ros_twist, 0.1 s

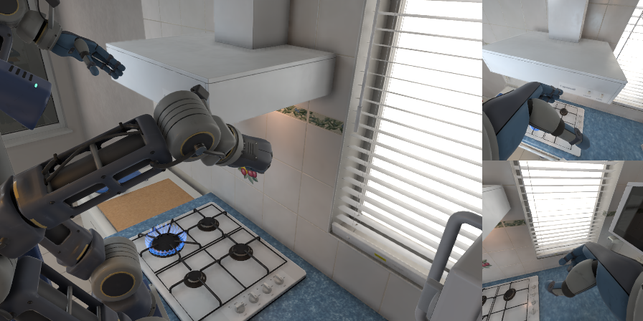R 455 -66 737, 28 67 -69, 89 -45 -8, 23, tips 13 14 104, 13 64 105, 5 37 62, -9 34 55. L 284 260 859, 48 -59 -65, -67 -73 17, 81, tips 13 10 103, 18 -89 104, 3 -89 105, -11 -90 102. Camera 151 -556 1041, 45 76 -47, 86 -50 1

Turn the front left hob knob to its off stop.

right_twist: {linear: {x: 0.098, y: 0.100, z: -0.197}, angular: {x: -0.08, y: 0.46, z: -0.08}}
right_gripper: {position: 0.030}
right_thumb: {thumb_x: 0.000, thumb_y: 0.000, thumb_z: 0.000}
right_index: {index_x: 0.000, index_y: 0.000, index_z: 0.000}
right_middle: {middle_x: 0.000, middle_y: 0.000, middle_z: 0.000}
right_ring: {ring_x: 0.000, ring_y: 0.000, ring_z: 0.000}
left_twist: {linear: {x: 0.000, y: 0.000, z: 0.000}, angular: {x: 0.00, y: 0.00, z: 0.00}}
left_gripper: {position: 0.081}
left_thumb: {thumb_x: 0.000, thumb_y: 0.000, thumb_z: 0.000}
left_index: {index_x: 0.000, index_y: 0.000, index_z: 0.000}
left_middle: {middle_x: 0.000, middle_y: 0.000, middle_z: 0.000}
left_ring: {ring_x: 0.000, ring_y: 0.000, ring_z: 0.000}
